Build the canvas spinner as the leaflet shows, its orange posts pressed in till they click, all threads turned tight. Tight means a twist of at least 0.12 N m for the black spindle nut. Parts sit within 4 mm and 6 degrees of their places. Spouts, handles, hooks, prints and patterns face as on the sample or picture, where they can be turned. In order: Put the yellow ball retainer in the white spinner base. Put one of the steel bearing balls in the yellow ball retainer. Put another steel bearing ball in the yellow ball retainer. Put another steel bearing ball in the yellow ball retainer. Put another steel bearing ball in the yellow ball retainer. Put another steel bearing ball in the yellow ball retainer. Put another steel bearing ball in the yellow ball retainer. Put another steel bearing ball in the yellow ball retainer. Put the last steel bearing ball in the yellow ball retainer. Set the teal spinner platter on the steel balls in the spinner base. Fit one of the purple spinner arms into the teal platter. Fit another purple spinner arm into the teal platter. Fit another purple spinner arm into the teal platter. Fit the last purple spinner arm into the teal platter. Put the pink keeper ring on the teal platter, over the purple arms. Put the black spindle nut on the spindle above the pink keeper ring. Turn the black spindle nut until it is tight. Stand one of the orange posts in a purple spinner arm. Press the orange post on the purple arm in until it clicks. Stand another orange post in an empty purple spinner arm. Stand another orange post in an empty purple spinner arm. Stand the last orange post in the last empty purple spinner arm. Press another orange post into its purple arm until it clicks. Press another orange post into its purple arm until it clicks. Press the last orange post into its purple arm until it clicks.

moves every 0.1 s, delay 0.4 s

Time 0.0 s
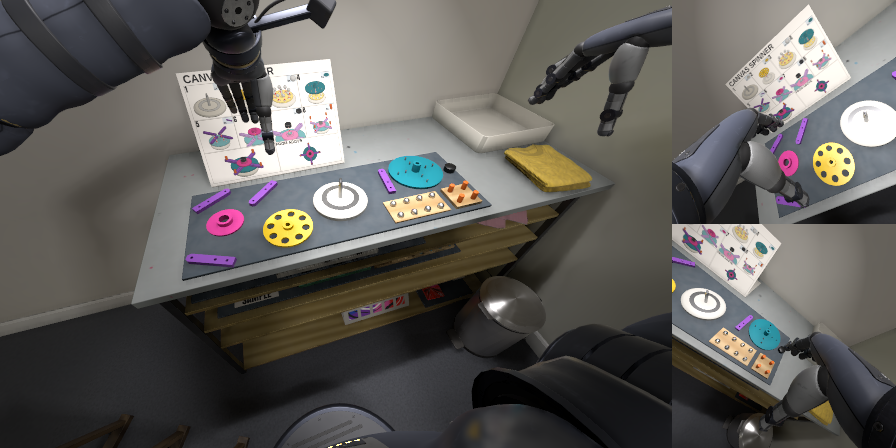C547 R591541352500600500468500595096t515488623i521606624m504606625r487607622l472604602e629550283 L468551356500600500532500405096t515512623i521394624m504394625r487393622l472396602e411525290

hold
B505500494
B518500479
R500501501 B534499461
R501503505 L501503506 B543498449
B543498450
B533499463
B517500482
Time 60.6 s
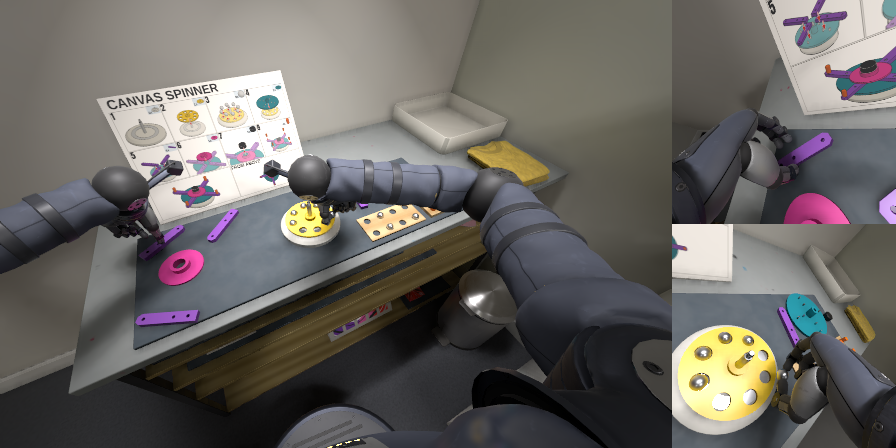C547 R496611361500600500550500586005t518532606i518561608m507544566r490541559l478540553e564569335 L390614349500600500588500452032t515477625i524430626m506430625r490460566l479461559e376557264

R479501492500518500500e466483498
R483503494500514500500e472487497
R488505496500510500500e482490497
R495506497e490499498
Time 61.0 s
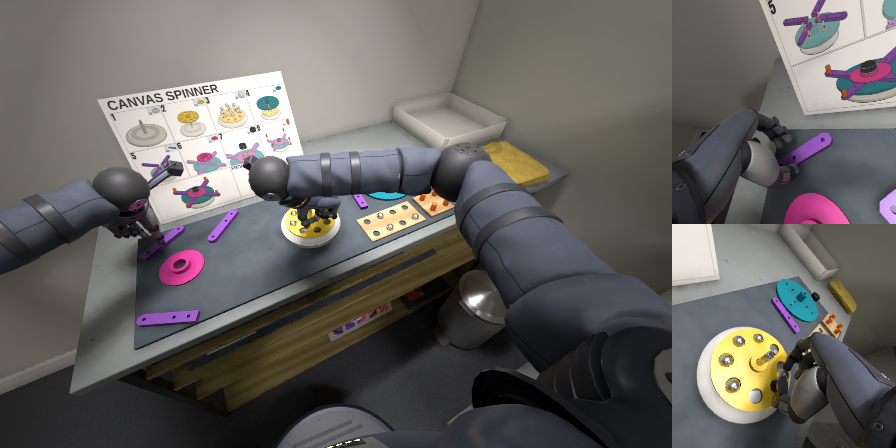C547 R487612358500600500572500570005t518532606i518561608m507544566r490541559l478540553e548559337 L390615349500600500588500452032t515477625i524430626m506430625r490460566l479461559e376557264

Re498499500
R501500500500500501500
hold
hold
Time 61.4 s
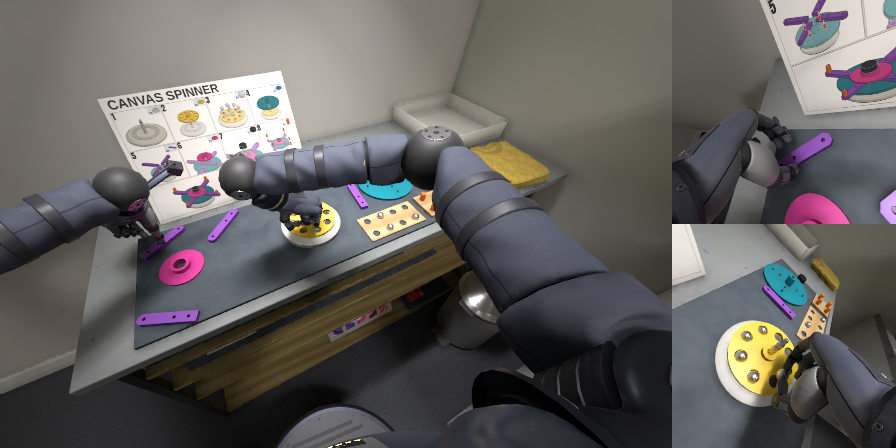C547 R479613355501600500586499552005t518532606i518561608m507544566r490541559l478540553e535553336 L390614349500600500588500452032t515477625i524430626m506430625r490460566l479461559e376557265

R500506499
R501510499e499500500
R501511499e498496500
R501507500e498496500
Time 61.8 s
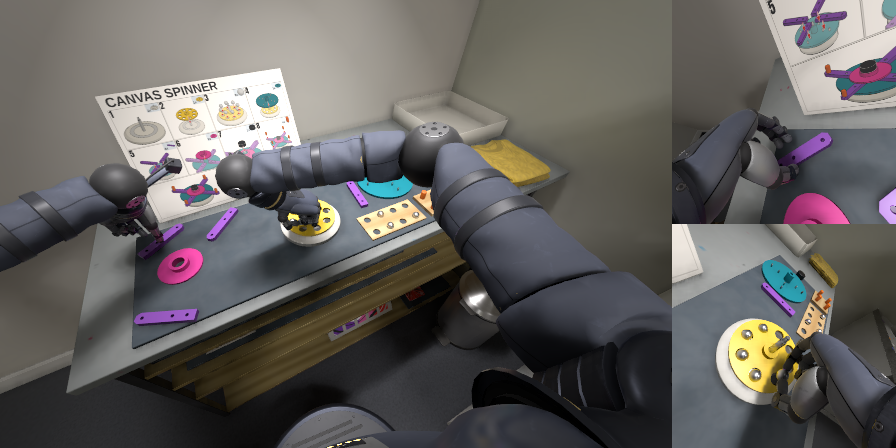C547 R479612355500600500586500551005t518532606i518561608m507544566r490541559l478540553e535552336 L390613349500600500588500452032t515477625i524430626m506430625r490460566l479461559e376557264

R501504500t500501500i500499500e499499501
Rt500499500i500501500e499500500
Rt500497500i500502500
Rt500496500i500503499
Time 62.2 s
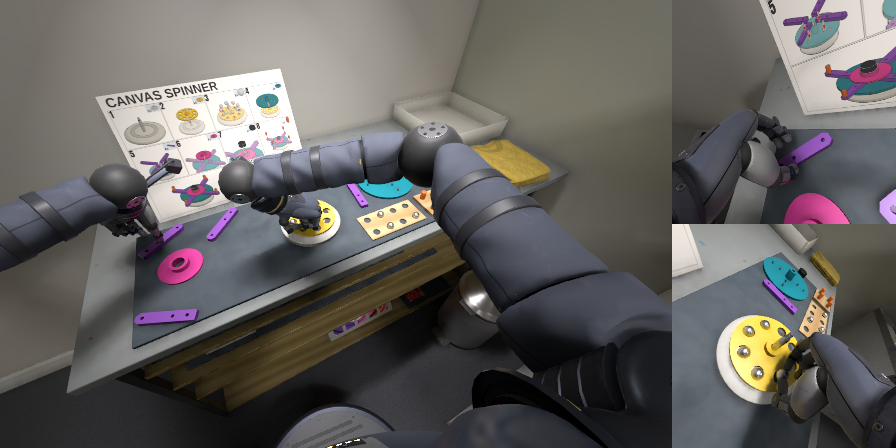C547 R479616355500600500586500551005t518532606i518561608m507544566r490541559l478540553e535551336 L390613349500600500588500452032t515477625i524430626m506430625r490460566l479461559e376557264

Ri500504500m500500501r500500501l500500501
Rt500499500m500500504r500499503l500500502
Rm500500506r500499505l500500503
R500499500m499500506l500500503
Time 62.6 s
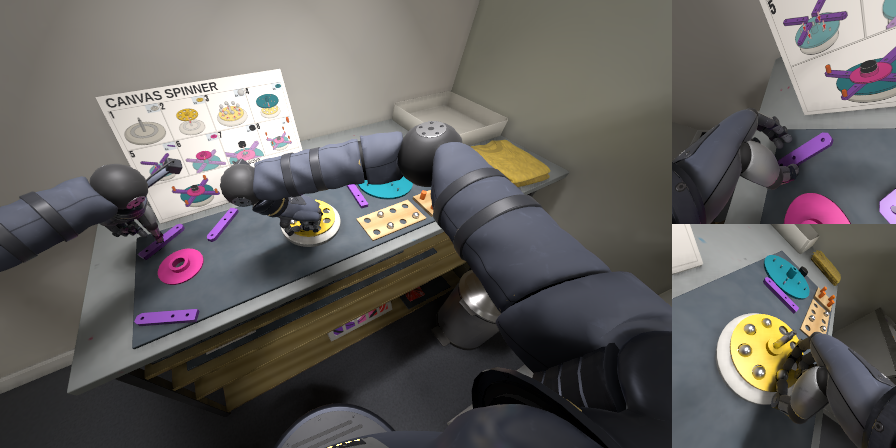C547 R479617355500600500586500551007t518531606i518562608m507544566r490541559l478540553e535551336 L390613349500600500588500452032t515477625i524430626m506430625r490460566l479461559e376557264

R500493500r500500503e499489500 Le500501500
R502486500500498500500m500500502r500500502l500500502e501478499
R510481501500493500500m500500501r500500502e513474501 Le500500501
R522482502500487500500m500500501e526470501
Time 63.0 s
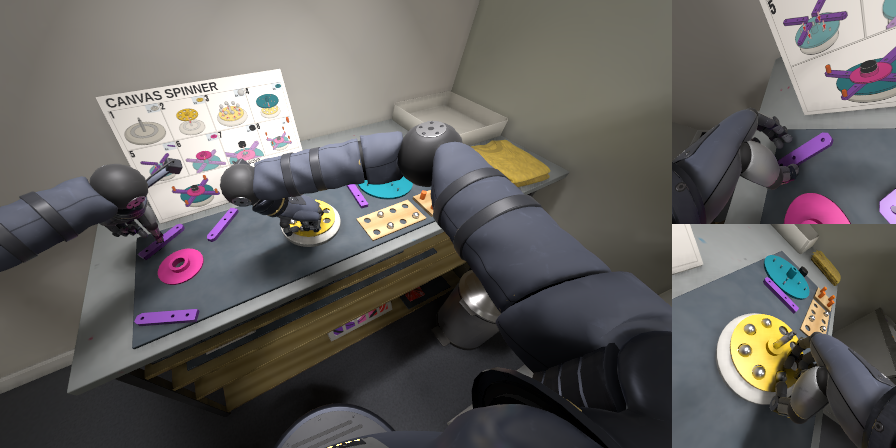C547 R479617355500600500586500551011t518528606i518565608m507543570r490540562l478540555e535551336 L390613349500600500588500452032t515477625i524430626m506430625r490460566l479461559e376557265

R536489505500484500500l501499502e542475502
R546497506499483500500e553487501
R548500508499482500500l501499501e558490497
R548501507500482500500
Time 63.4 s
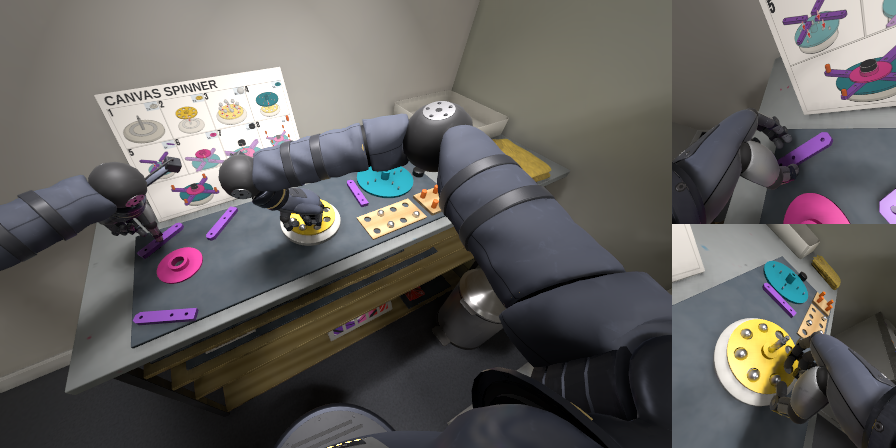C547 R482610356500600500582500558011t518528606i518566608m506543574r490540566l478540558e541540336 L390613349500600500588500452032t515477625i524430626m506430625r490460566l479461559e376557264

R548499507500482500500
R548499507500482500500
R549500507500482500500
R548501506500483499500
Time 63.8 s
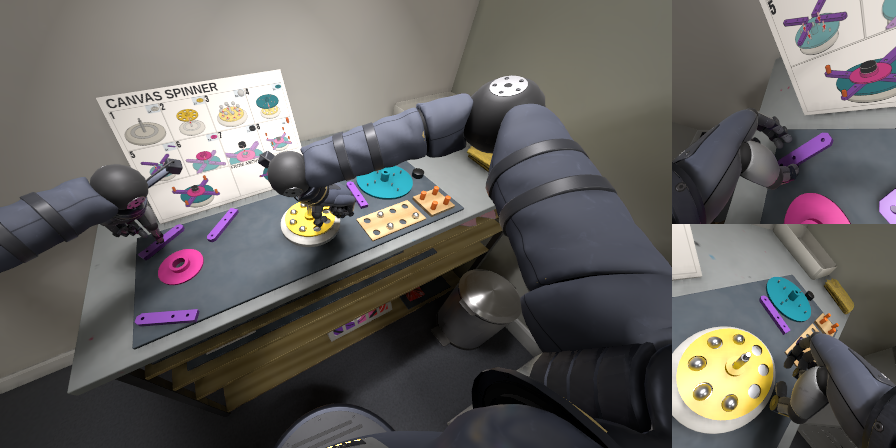C547 R498609358500600500566501575011t518528606i518566608m506543574r490540566l479539560e558536336 L390613349500600500588500452032t515477625i524430626m506430625r490460566l479461559e376557264

R544506506500484499500
R537511505500486500500
R523515503500492500500
R509516501500497500500
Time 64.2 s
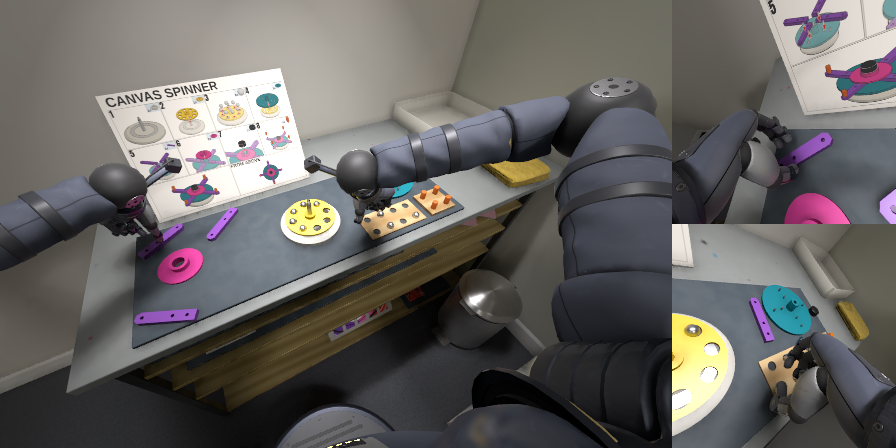C547 R522608362500600500541500591011t518528606i518566608m506543574r490540566l479539560e592536326 L390612349500600500588500452032t515477625i524430626m506430625r490460566l479461559e376557264

R502511501
hold
hold
hold
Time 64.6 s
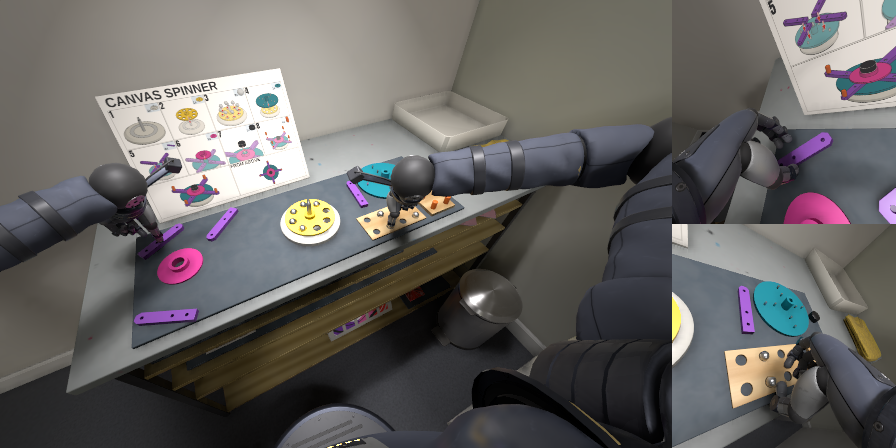C547 R535613364500600500525500597011t518528606i518566608m506543574r490540566l479539560e603540318 L390612349500600500588500452032t515477625i524430626m506430625r490460566l479461559e375557265

hold
R499507500
R499515499
R500517499
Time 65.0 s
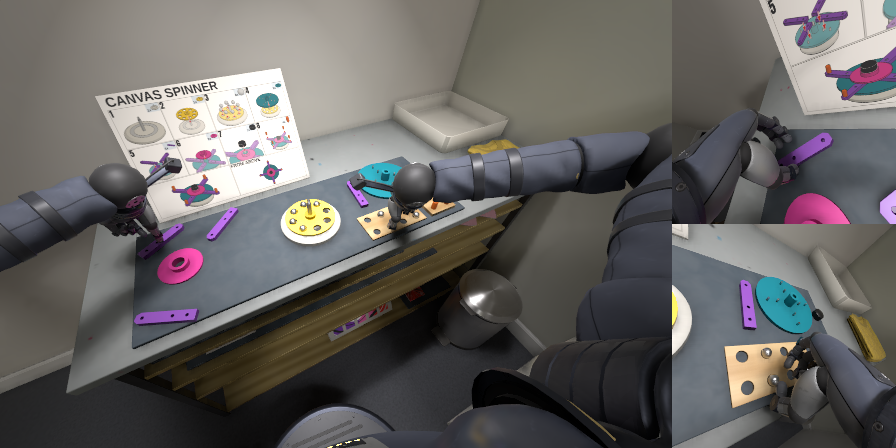C547 R536615364500600499525500597011t518528606i518566608m506543574r490540566l479539560e604542318 L390613349500600500588500452032t515477625i524430626m506430625r490460566l479461559e376557264

R501513499e496503503
R500507499e498499502
R500502500
hold
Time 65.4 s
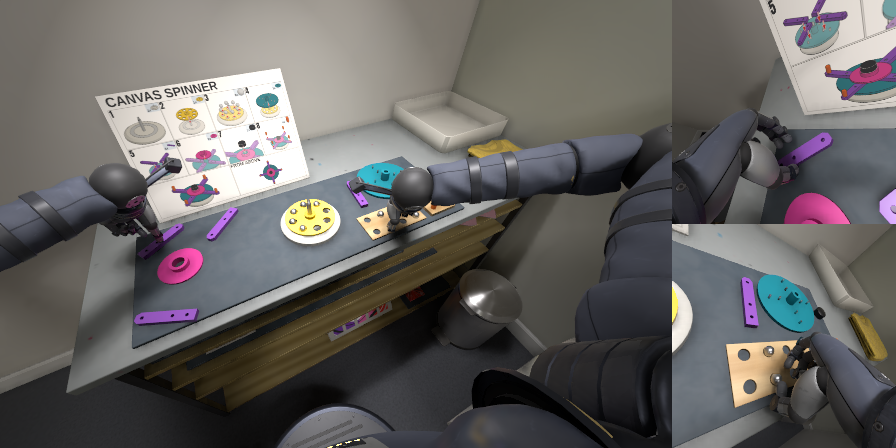C547 R535619363500600499525500597011t518528606i518566608m506543574r490540566l479539560e603543319 L390612349500600500588500452032t515477625i524430626m506430625r490460566l479461559e376557264

Rt500504500i500496500
Rt500505500i500495500
Ri500495500
Ri501495500
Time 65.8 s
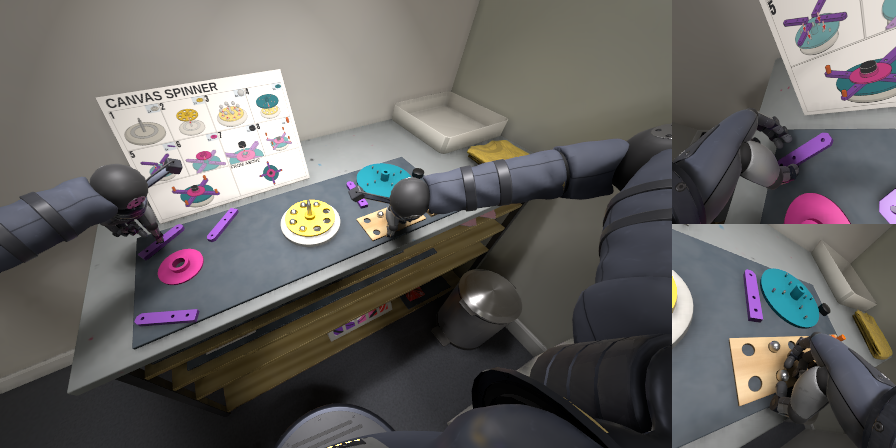C547 R536623363500600500525500597011t518528606i518566608m506543574r490540566l479539560e602544320 L390613349500600500588500452032t515477625i524430626m506430625r490460566l479461559e376557264

Rt500498500i500498499
Rt500500499i501497498m500500498r500500498l500500498
R500499500i500498498m500500497r500500497
R500493500t500504499i500497499m500500497l500500497
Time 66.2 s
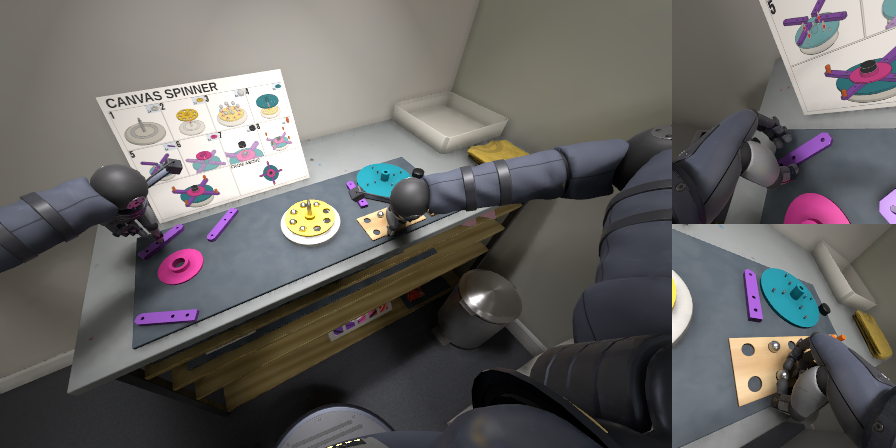C547 R536623363500600500525500597006t518532606i518562608m506543574r490540566l479539560e602544320 L390613349500600500588500452032t515477625i524430626m506430625r490460566l479461559e376557264

R499485500t500503499m500500497r500500497
R493476499m500500497r500500497l501500498
R485470497t500504499i500496499m500500497r500500497l501501498
R470477495m500500497r500501498l500501498e478486514
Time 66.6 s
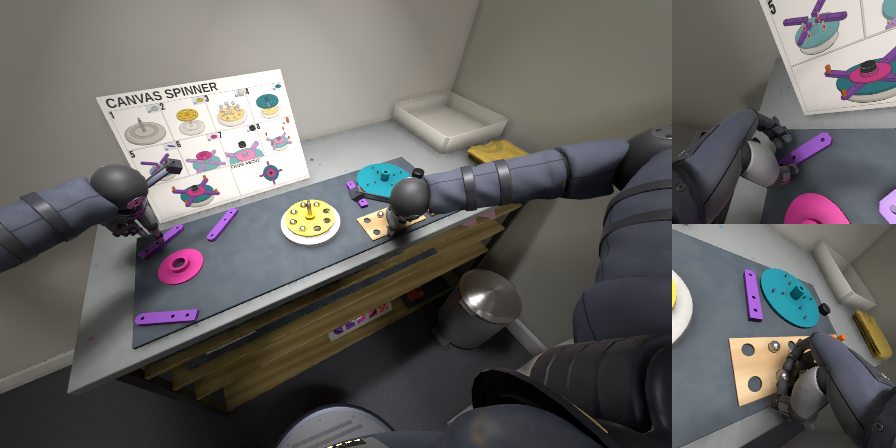C547 R536623363500600499525500597006t518531606i518560608m506543572r490540565l479539558e602544320 L390613349500600500588500452032t515477625i524430626m506430625r490460566l479461559e376557264

R457488494i501496498m500501498r500501498e463487523
R451496494e453493526
R449499493e451495524
R450501492e451496520
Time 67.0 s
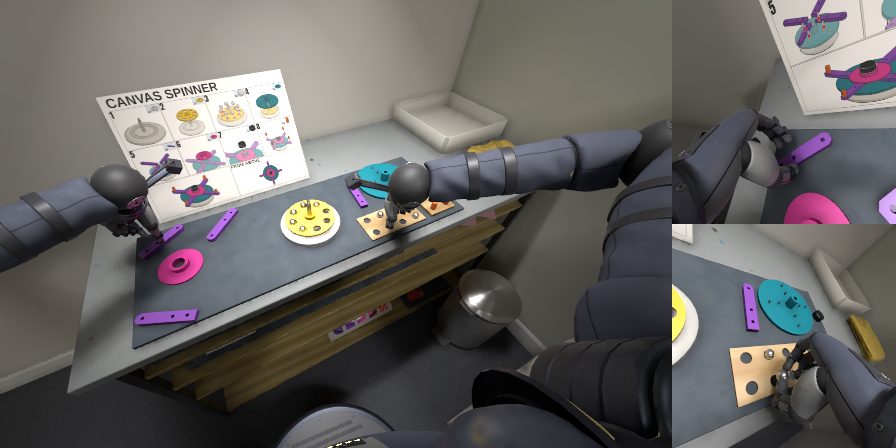C547 R532613363500600500525500597005t518532607i518560608m506543569r490540561l479539556e602541320 L390613349500600500588500452032t515477625i524430626m506430625r490460566l479461559e376557264

R451500493
R453500493
R458500493
R471503496
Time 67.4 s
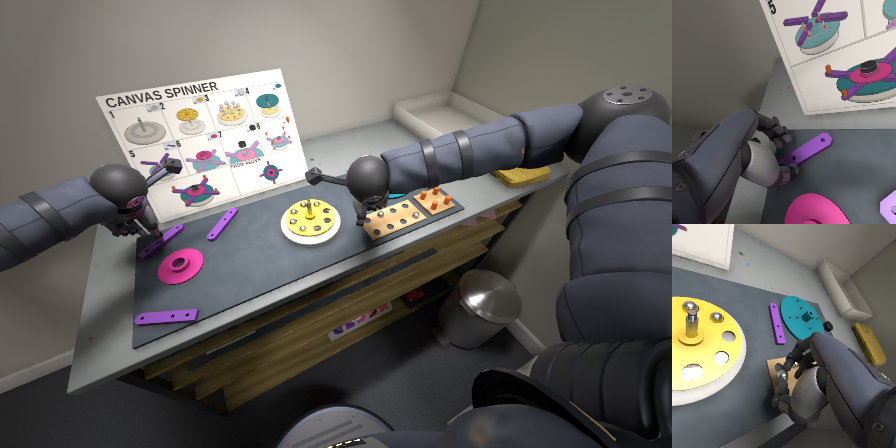C547 R510610359500600499525500597006t517532607i518560608m506544567r490541559l479540554e578536332 L390613349500600500588500452032t515477625i524430626m506430625r490460566l479461559e376557264

R485507498
R495505499501500501500
hold
hold
